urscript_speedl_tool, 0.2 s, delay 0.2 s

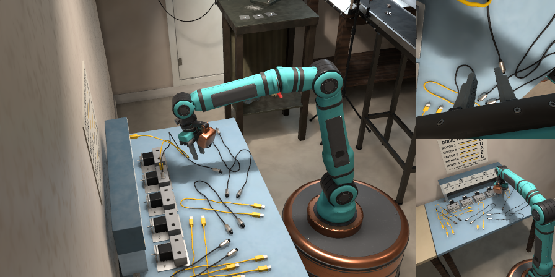R -88 1183 1512, 21 97 -10, 62 -6 78, 31. Base. Camera 1283, -2 59 81, 100 4 0

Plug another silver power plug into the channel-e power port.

speedl(in_tool([0.007, 0.018, 0.090, -0.02, -0.28, -0.01]), a=5)
rq_move(182)
set_base([0.000, 0.000, 0.00])
